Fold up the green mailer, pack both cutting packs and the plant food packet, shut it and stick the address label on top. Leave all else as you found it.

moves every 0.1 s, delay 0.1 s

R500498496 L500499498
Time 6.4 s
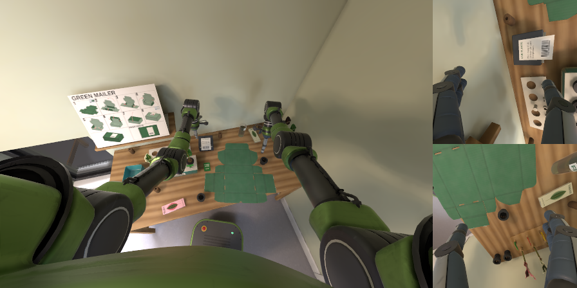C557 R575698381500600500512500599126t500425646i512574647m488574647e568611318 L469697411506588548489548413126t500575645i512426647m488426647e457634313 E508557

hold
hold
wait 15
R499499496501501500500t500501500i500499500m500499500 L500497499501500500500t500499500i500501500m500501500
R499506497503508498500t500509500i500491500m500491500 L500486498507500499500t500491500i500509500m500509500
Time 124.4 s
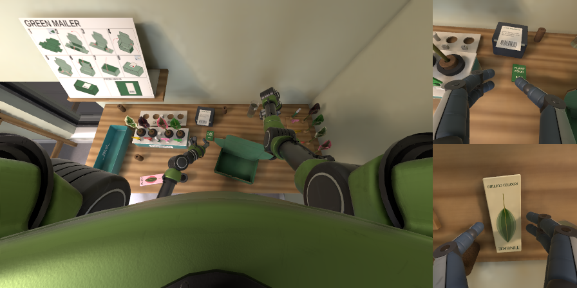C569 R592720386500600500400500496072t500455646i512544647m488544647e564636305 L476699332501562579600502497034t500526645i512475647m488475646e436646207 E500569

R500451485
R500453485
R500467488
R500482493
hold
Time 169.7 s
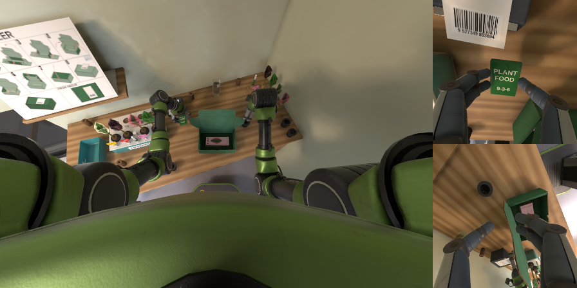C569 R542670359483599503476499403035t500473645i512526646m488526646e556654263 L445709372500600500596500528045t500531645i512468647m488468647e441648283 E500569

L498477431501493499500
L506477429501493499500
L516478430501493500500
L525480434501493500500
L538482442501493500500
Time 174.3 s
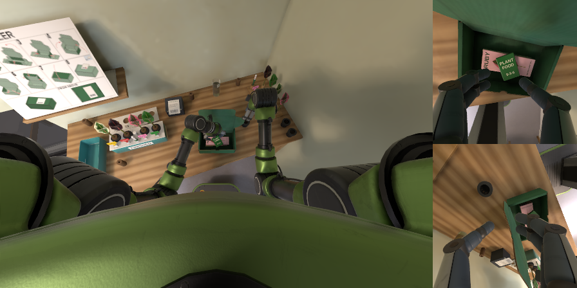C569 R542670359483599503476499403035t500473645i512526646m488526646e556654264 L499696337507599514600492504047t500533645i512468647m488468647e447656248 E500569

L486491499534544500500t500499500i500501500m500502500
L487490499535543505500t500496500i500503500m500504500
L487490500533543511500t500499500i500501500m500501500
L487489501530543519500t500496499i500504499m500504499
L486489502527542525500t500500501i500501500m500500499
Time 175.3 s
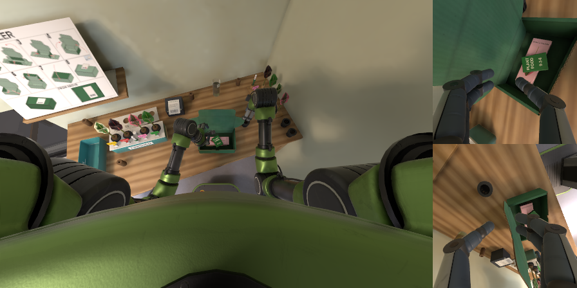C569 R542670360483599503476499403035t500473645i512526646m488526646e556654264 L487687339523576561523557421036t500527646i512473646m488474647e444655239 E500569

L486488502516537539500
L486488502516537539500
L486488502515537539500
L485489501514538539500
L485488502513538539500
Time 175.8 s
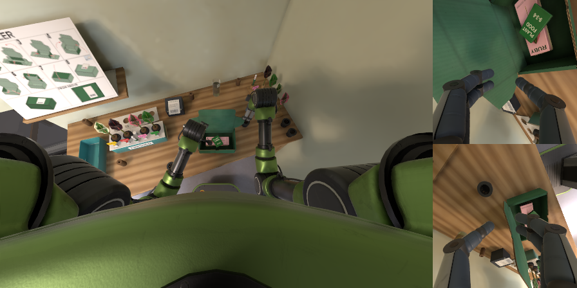C569 R542670360483599503476499403035t500473645i512526646m488526646e556654264 L481682340517572567448565444036t500527646i512473646m488474647e443655239 E500569

L485488502511539539500
L485488502509539539500
L485488503505541538500
L485488503501542537500
L486487503495543535500
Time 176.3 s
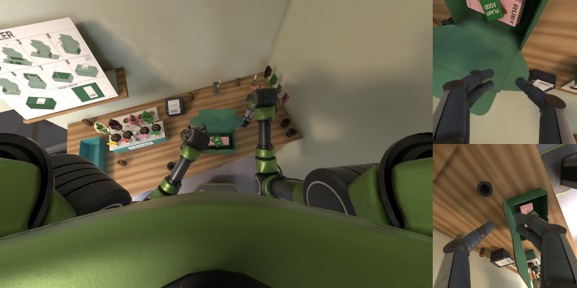C569 R542670360483599503476499403035t500473645i512526646m488526646e556654265 L475677342517571568404526496036t500527646i512473646m488474647e438654234 E500569

L486487503490543533500
L486488504487545530500
L486488504484546526500
L486488504483548522500
L485487505482550518500
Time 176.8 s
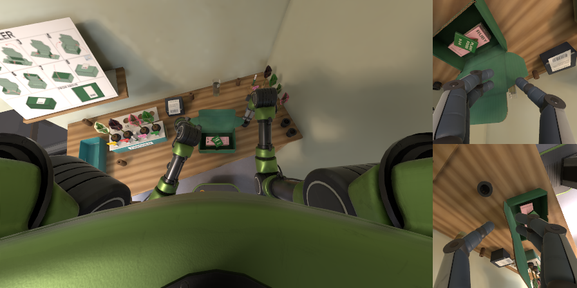C569 R542670360483599503476499403035t500473645i512526646m488526646e556654265 L470673343518588545418488557036t500527646i512473646m488474647e441654234 E500569

L484487505483551514500
L483486508485549510500
L481487521488536506500
L482490534490520504500
L493500538
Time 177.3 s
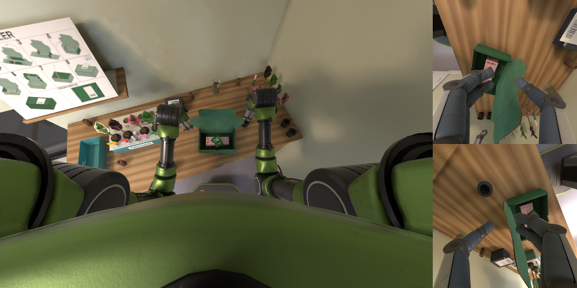C569 R542670360483599503476499403035t500473645i512526646m488526646e556654265 L463668346519598509475496597036t500527646i512473646m488474647e447656248 E500569

L506509531496502501500
L511511518
hold
L503501501
hold
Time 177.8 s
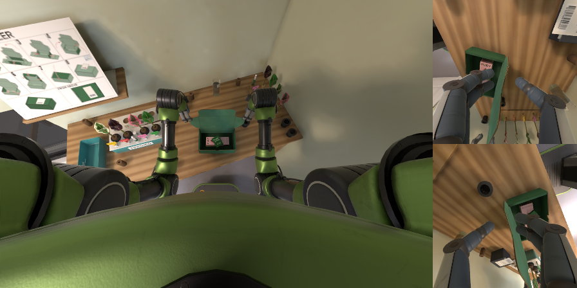C569 R542670359483599503476499403035t500473645i512526646m488526646e556654264 L463670357517598502482502598036t500527646i512474646m488474647e449654262 E500569

hold
hold
hold
R498506498500501500500t500504500i500497500m500497500 L502507499501495500500t500495499i500504500m500505499
R495514497500502500500i500496500m500496500 L504514499501490500500t500494499m500506499
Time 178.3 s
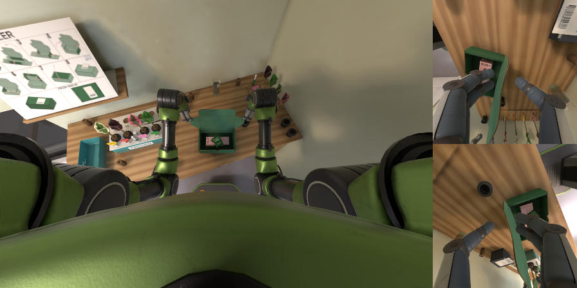C569 R542670359483599503476499403035t500473645i512526646m488526646e556654264 L464670357517598502481501598036t500527646i512473646m488474647e449654262 E500569

R494522497t500504500m500496500 L505522499t500495500i500504501
R494525499t500504500i500496500m500496500 L505525500500494500500t500496500i500504500m500505500
R495525500t500504500i500496500m500496500 L505525501t500496500i500505500m500504500
R496522500t500504500i500496500m500496500 L504523500t500495500i500506500m500504500
R497518500t500504500i500496500m500496500 L503517500t500496500i500505500m500505500
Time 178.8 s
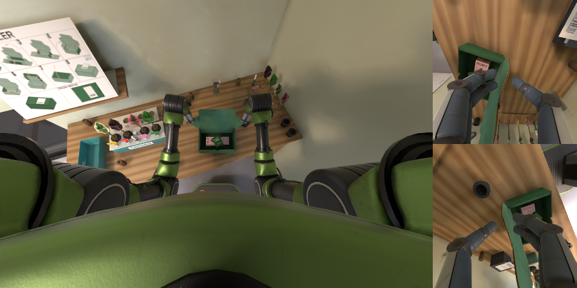C569 R540678359483599503475498403024t500479645i512521646m488521646e556655261 L465678358517598504472501596023t500520645i512479647m488481646e449655259 E500569

R498512499t500504500i500496500m500496500 L502512499t500496500i500505500
R499507499t500504500i500496500m500496500 L501506499t500496500i500505500m500504500
Rt500504500i500496500m500496500 Lt500496500i500505500m500505500
Rt500504500i500496500m500496500 Lt500496500i500505500
Rt500504500i500496500m500496500 Lt500496500i500505500m500505500
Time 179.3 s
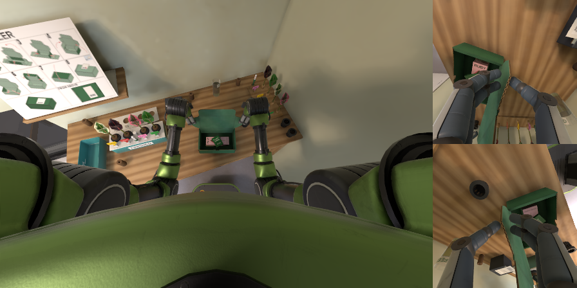C569 R539684359483599503475498403013t500484645i512515646m488515646e556655259 L466684358517598504472501596011t500514645i512486647m488487646e449655258 E500569

Rt500504500i500496500m500496500 Lt500496500i500505500m500505500
Rt500504500i500496500m500496500 Lt500495500i500505500m500505500
Rt500504500i500496500m500496500 Lt500501500i500506500m500500499
R500499498500502500500t500502500i500496500m500501500 L500500499500499500500t500492496i500506497m500507497
R499499496499508501500t500499500i500496500m500501500 L500500496499493499500t500483491i500512494m500515493
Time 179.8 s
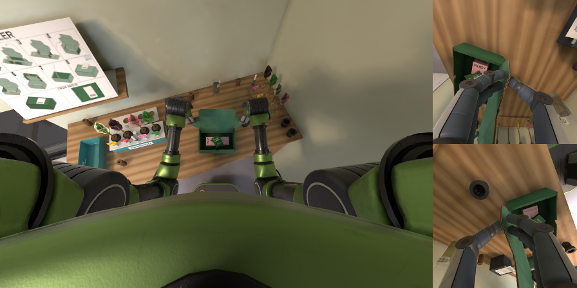C569 R539684359483599503475499403003t500489645i512510646m488511647e556655259 L466683358517598504472501596002t500511646i512493647m488490647e449655258 E500569

R499499492498515502500i500496500 L501500493498486499500t500476486i500516490m500520490
R498499490497520503500t500505498i500498499m500495499 L501499489497480498500m500520490
R498499488497522503500t500515494i500492496m500489496 L503499488496478497500m500520490
R497500488496522504500t500516493i500492496m500488495 L503499488496477496500t500479488
R496500489496522504500t500515493i500492496m500487494 L504499489496477496500i500514492
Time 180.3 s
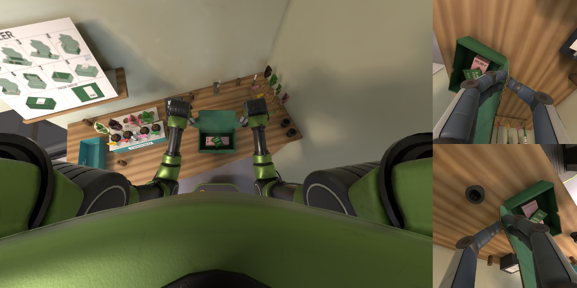C569 R539683357481598504456495410000t500490645i512505645m488511647e556655258 L466684355519598504455505589000t500508644i512496645m488491646e449655256 E500569

R495500490496522504500t500516492i500491496m500485494 L506499490497477496500
R493499490497523504500t500518490i500490494m500483492 L507499490497477496500
R492499490498523505500t500520489i500488494m500482492 L508500490498477495500
R491499490498523505500t500522487i500486492m500481490 L509499491498477495500
R491500491498522505500 L510499491498477495500
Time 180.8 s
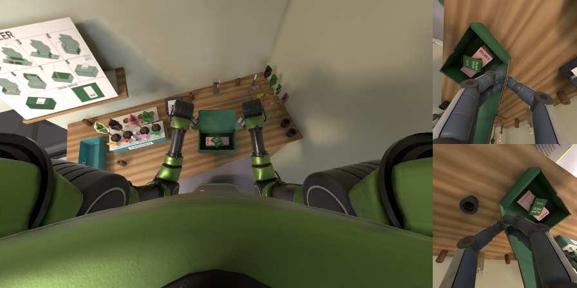C569 R537683353477597506430488429000t500492644i512504645m488509646e555655257 L468684351523597507429512569000t500508644i512495645m488492646e449655256 E500569

R491499492498522506500t500521488i500485492m500482491 L510499493498477494500
R491500494498522506500i500484492 L509500494498477494500t500480489i500517492
R491500495499522506500 L509500495499478494500
R491500495499522506500 L509500495500478494500
R491499495500522506500 L509500495500478494500
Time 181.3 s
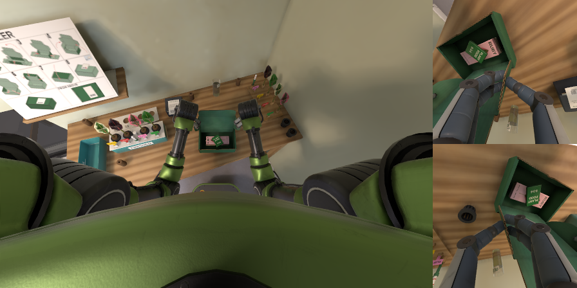C569 R534684350472595512413480455000t500493644i512505645m488508646e555655257 L472684349527596513411519542000t500508643i512494646m488493646e450655256 E500569

R491499495501523506500 L509500495501477494500
R491500495502522505500 L510500495502477495500
R491501494504522505500t500520489i500482491m500483492 L510501494504478495500
R491502492506521504500 L510502492506479496500
R491503490509521505500 L509503490509479496500i500519490
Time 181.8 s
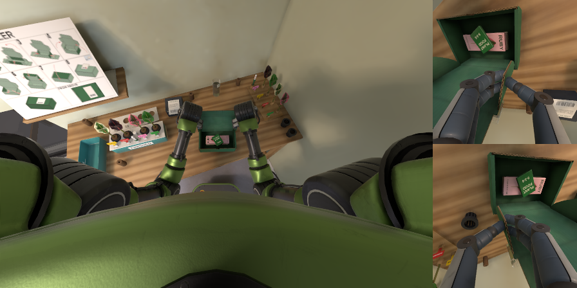C569 R531684349471593523405474485000t500493644i512506645m488508646e555655256 L475684348528593524404526511000t500507643i512494646m488493646e450655255 E500569

R491503489509519505500 L508504489509481496500
R494502492507513504500 L506503491507486496500
R496501495504507502500
hold
hold
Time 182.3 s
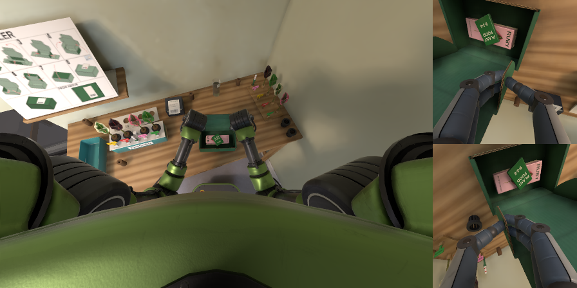C569 R528685346474588539405470505000t500493644i512506645m488508646e557656250 L478685345524589540405530491000t500507643i512494646m488493646e448656249 E500569

hold
hold
R500509489512498501500 L502510488513500500500
R500519480524498502500 L502519478524499500500
R500526472530497502500i500481490m500483491 L502526469530500499500
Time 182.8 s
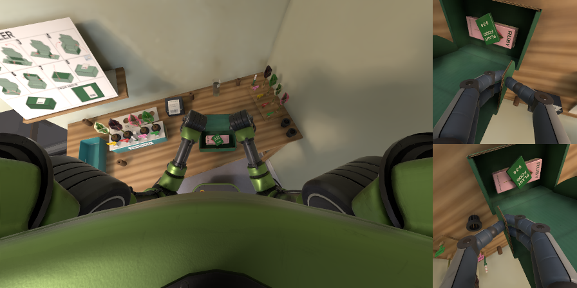C569 R528685346474587541405469505000t500493644i512506645m488508646e558656247 L478685345524587542405531491000t500507643i512494646m488493646e447656247 E500569

R500524471529496502500 L501525469529502499500t500481490
R501525475525494500500 L500526474525505501500
R503526481523492498500 L498528480522508503500
R504525485521490495500 L497527485520510506500
R504523488519490493500 L497525487518511508500
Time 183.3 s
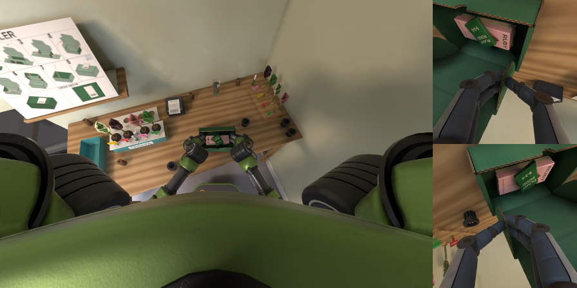C569 R529696338470566569405470488000t500493644i512506645m488508646e573651223 L478695336525566571405530505000t500507643i512494646m488493646e431651226 E500569

R502515491513492494500 L498518491513509507500
hold
R500502498t500519490i500480489 L500505498502502501500
hold
hold
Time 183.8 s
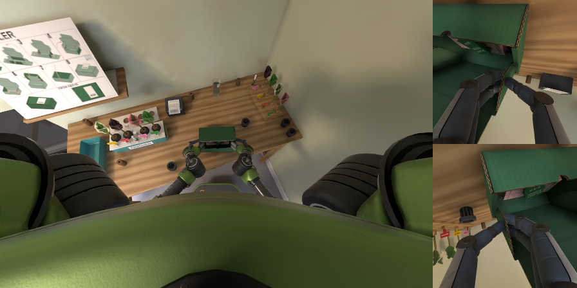C569 R530701334467555577406480474000t500493644i512506646m488508646e579648217 L477701332527554579404521519000t500507643i512494646m488493646e424649221 E500569

Lt500482491i500520489m500519490
Rt500510496i500489495m500492497
Rt500499500i500499500m500499500
Rt500498500i500501500m500501500
Rt500498500i500503500m500503500
Rt500498499i500504499m500504499
Rt500492500i500510500m500508500
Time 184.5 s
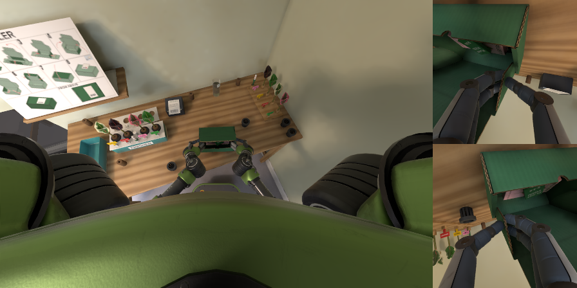C569 R530702334467555577406480474001t500490644i512508646m488509646e579648217 L477701332528554579404521519000t500507643i512494646m488493646e424649221 E500569

Rt500483500i500516500m500515500
Rt500482501m500513501
Rt500490501i500510501
hold
R500499499t500501500m500502500
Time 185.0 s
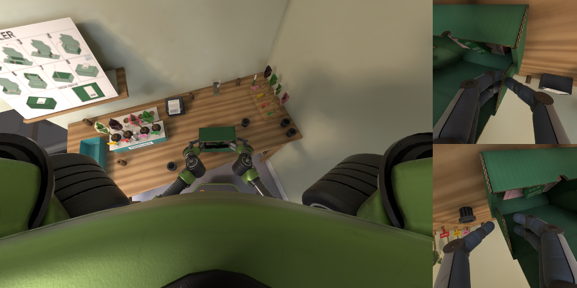C569 R530701334467555577406480474033t500472645i512523646m488523646e579648217 L477701332528554579404521519000t500507643i512494646m488493646e424649221 E500569

R501498497t500501500i500501500
R503495493
R506491487
R508486480498502501500
R510482471493507503500
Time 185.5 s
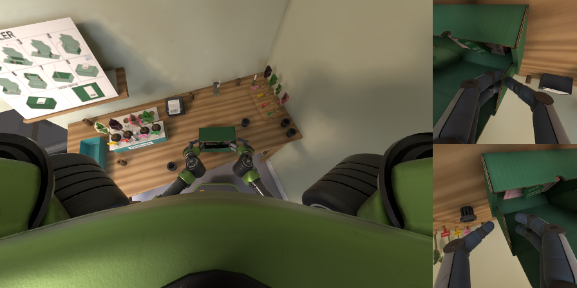C569 R531700332467555577406480474034t500473645i512525647m488525646e580647216 L477701332528554579404521519000t500507643i512494646m488493646e424649221 E500569

R510480467488514507500
R509482465482521512500 Lt500483492i500520488
R505486466479525517500
R501488466478527521500
R494487471480528524500
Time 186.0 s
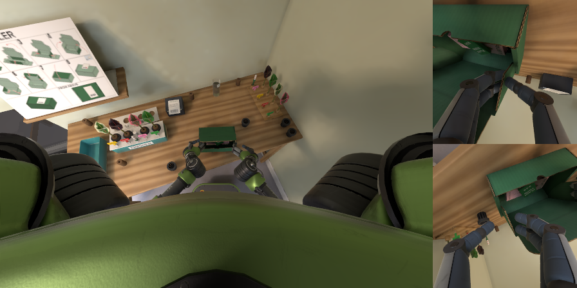C569 R535693319475565572406466498034t500473645i512525647m488525646e587643213 L477701332527554579404521519000t500507643i512494646m488493646e424649221 E500569

R486483479483528526500
R479479490487528528500
R476478499492527530500
R476478504499526532500
R477480506505524533500
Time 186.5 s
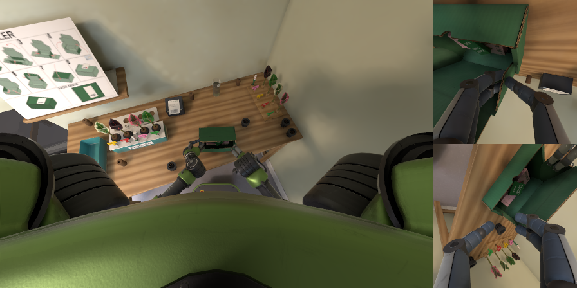C569 R530686311477572566433439542034t500473645i512525647m488525646e584645215 L477701332527554579404521519000t500507643i512494646m488493646e424649221 E500569

R477481506509524533500
R476480507509524532500
R475479508506523527500
R475479508500520519500
R479482507497514510500
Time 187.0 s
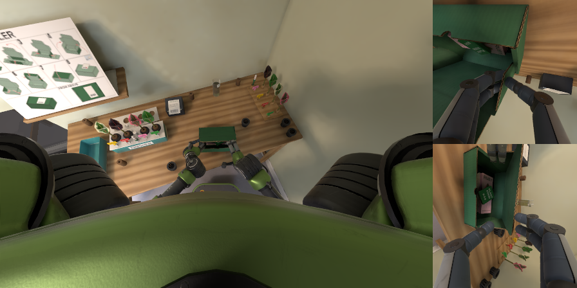C569 R519677315474553581484415551034t500473645i512525647m488525646e588644215 L477701332527554579404521519000t500508644i512494646m488493646e424649221 E500569

hold
R495495502498503501500
hold
hold
hold
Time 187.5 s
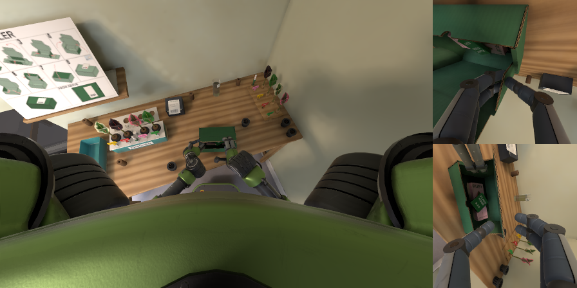C569 R514673316480554582498416554034t500473645i512525647m488525646e585647222 L477701332528554579404521519000t500507644i512494646m488493646e424649221 E500569

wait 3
R499500501
Li500521488m500520489
hold
R500500500
hold
hold
R501507506501499500500t500504500i500495500m500495500
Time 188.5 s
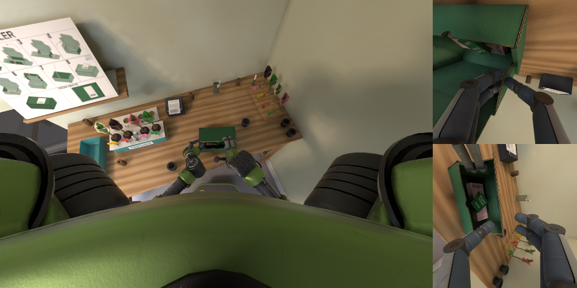C569 R514673316480554582498416554034t500473645i512525647m488525646e585647222 L477701332528554579404521519000t500508644i512494646m488493646e424649221 E500569

R502514512
R501519517501499500500t500504500i500495500
R500518518t500504500i500495500m500495500
R500514515t500504500i500495500m500495500 Lt500484493
R500510512t500504500i500495500
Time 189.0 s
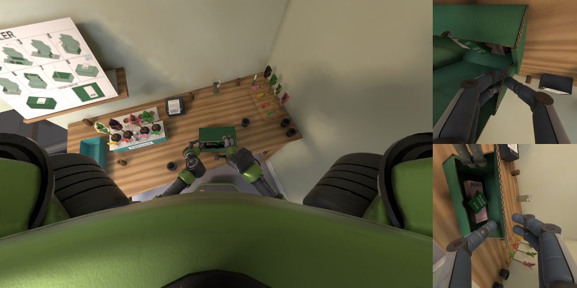C569 R514678322479553582497416554023t500478645i512519647m488519646e582648221 L477701332528554579404521519000t500508644i512494646m488493646e424649221 E500569

Rt500504500i500495500m500495500
Rt500504500i500495500m500495500
Rt500504500i500495500m500495500
R500500500t500504500i500495500m500495500
Rt500504500i500495500m500495500
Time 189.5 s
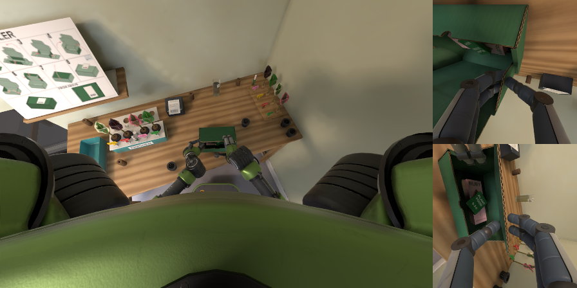C569 R514680324479553582497416554011t500484645i512512647m488513647e579649222 L477701332528554579404521519000t500508644i512494646m488493646e424649221 E500569

Rt500504500i500495500m500495500
Rt500504500i500495500m500495500
Rt500504500i500497500m500495500
Rt500504501i500500499
Rt500501500i500498499m500499499
Rt500509495i500491496m500492496
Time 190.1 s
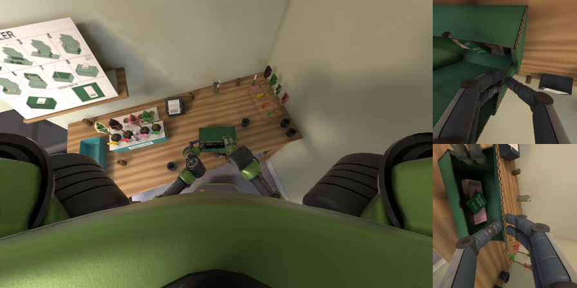C569 R514680324479553582497416554001t500490646i512508647m488507647e579649222 L477701332528555579404521519000t500508644i512494646m488493646e424649221 E500569

Rt500517490i500483493m500485492
Rt500523486i500480490m500481490
hold
Ri500481490 Lt500492497i500511494m500511495
Rt500521488 Lt500499500i500501500m500501500
Lt500502500i500498500m500499500
Lt500503500i500497500m500497500
Lt500504500i500497499m500497499
Lt500509501i500490500m500491500
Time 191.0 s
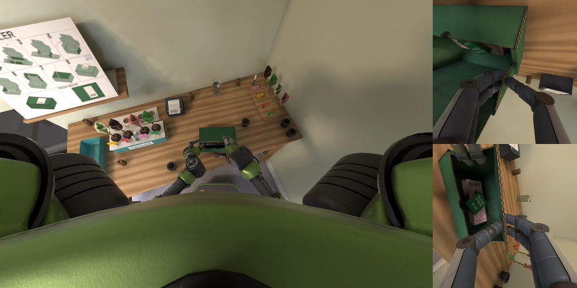C569 R514680324479553582497416554000t500492644i512506646m488505646e579649222 L477701332528555579404521519001t500510644i512492646m488491646e424649221 E500569

Lt500518501i500482500m500483500
Lt500524501i500477501m500477501
Lt500521500i500478500m500478500
Lt500513500i500485500
Lt500506500
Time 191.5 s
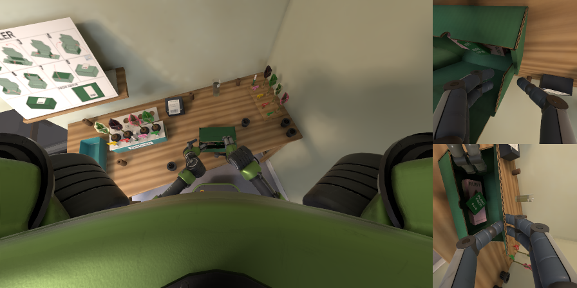C569 R514680324479553582497416554000t500492644i512506646m488505646e579649222 L477702332528555579404521519046t500533645i512471647m488470647e424649221 E500569

Lm500497500
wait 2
L500499499
L499497497
L497494493
L495491487
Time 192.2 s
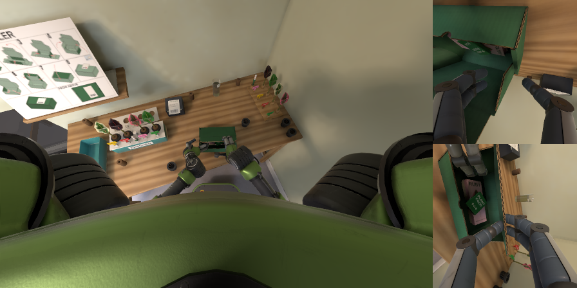C569 R514680324479553582497416554000t500492644i512506646m488505646e579649222 L477701332528555579404521519059t500539645i512463646m488462646e424649220 E500569

L493488482
L490486479
L480486480499496500500
L464487484497488501500
L450490491495474499500
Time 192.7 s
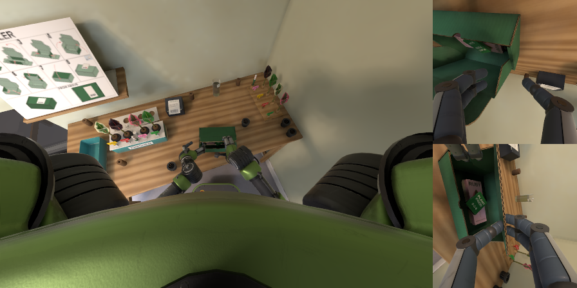C569 R514680324479553582497416554000t500492644i512506646m488505646e579649222 L472696324526556579404521517059t500539645i512463646m488462646e417645216 E500569

L443493499496459496500
L443497509499449491500
L445500518505444485500
L455502531508445478500
L470504544508448471500
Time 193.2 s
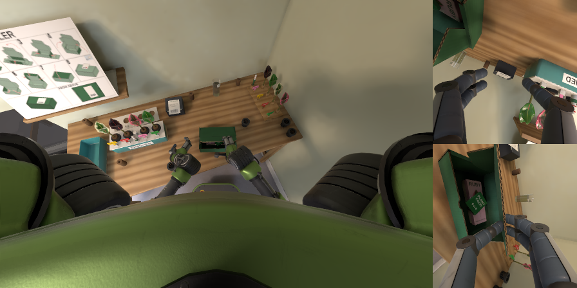C569 R514680324479553582497416554000t500492644i512506646m488505646e579649222 L448694326483556581415533459059t500539645i512463646m488462646e425647215 E500569

L487504554506453463500
L500504558502458457500
L508504559499462452500
L511504559497466450500
L513504558498468448500
